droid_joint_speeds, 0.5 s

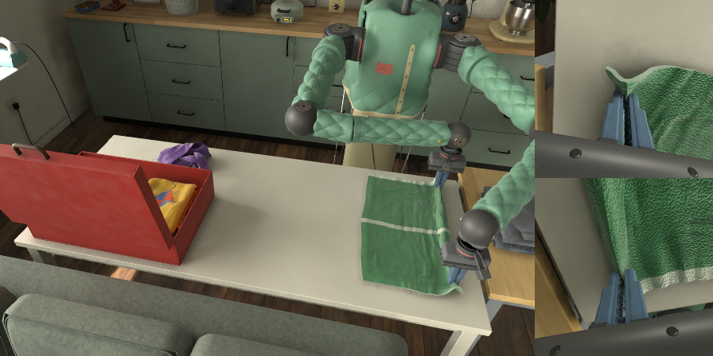R joints 83 12 -92 109 82 -89 98, 583 187 831, 0 1 -100, 0 -100 -1, 5. L joints 87 26 -92 63 88 -85 37, 1004 180 831, 0 1 -100, 0 -100 -1, 4. Torso joints 574. Base. Camera 1766 -190 1739, -76 -16 -64, -21 98 1

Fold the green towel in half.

[0.03, 0.12, 0.11, 0.11, 0.07, 0.00, -0.02, 0.98, 0.08, -0.08, 0.00, -0.01, -0.03, -0.14, 0.07, 0.99, 0.000, 0.000, 0.000, 0.000]
